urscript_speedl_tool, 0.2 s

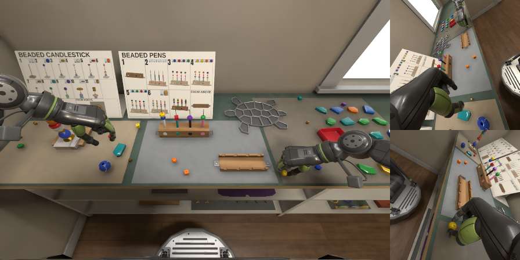R 330 546 253, -1 100 -1, -96 0 26, 7, tips 15 30 124, 15 61 126, 7 44 68, -10 40 60, -21 39 54. L -278 386 283, 0 100 1, -94 0 -34, 17, tips 15 -24 125, 15 -69 125, 6 -43 74, -10 -40 66, -21 -40 59. Base. Head 0 50. Camera 566, 0 77 64, 100 0 0

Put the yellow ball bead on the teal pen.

speedl(in_tool([-0.006, 0.027, -0.129, 0.00, 0.00, 0.00]), a=5) # right
rq_move(255) # right
set_thumb([0.000, 0.000, 0.000]) # right
set_index([0.000, 0.000, 0.000]) # right
set_middle([0.000, 0.000, -0.009]) # right
set_ring([0.000, 0.005, -0.001]) # right
set_little([0.000, 0.008, -0.005]) # right
speedl(in_tool([0.000, 0.000, 0.000, 0.00, 0.00, 0.00]), a=5) # left
rq_move(208) # left
set_thumb([0.000, 0.000, 0.000]) # left
set_index([0.000, 0.000, 0.000]) # left
set_middle([0.000, 0.000, 0.000]) # left
set_ring([0.000, 0.000, 0.000]) # left
set_little([0.000, 0.000, 0.000]) # left
set_base([0.000, 0.000, 0.00])
set_head([0.00, 0.00])
